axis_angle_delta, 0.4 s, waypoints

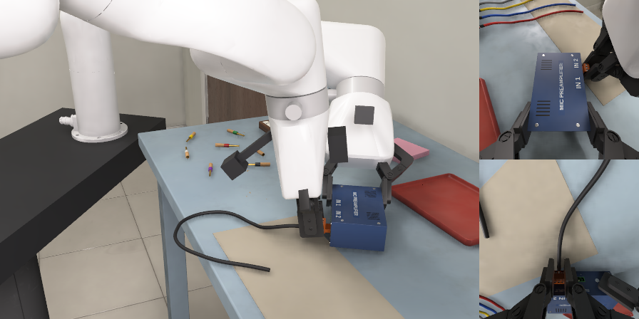R 610 -29 35, 15 2 -99, -12 99 0, 14. L 662 57 32, 9 -72 -68, -99 -13 0, 70. Camera 698 -624 384, -28 87 -41, 95 30 -1

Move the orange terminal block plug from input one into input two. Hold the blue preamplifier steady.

right position: 1.6 0.0 0.1; rotation: 0.43 -0.82 -0.38 1.2; gripper: 0.0
left position: -0.8 -0.5 -0.6; rotation: 0.08 0.36 -0.93 3.7; gripper: 6.0
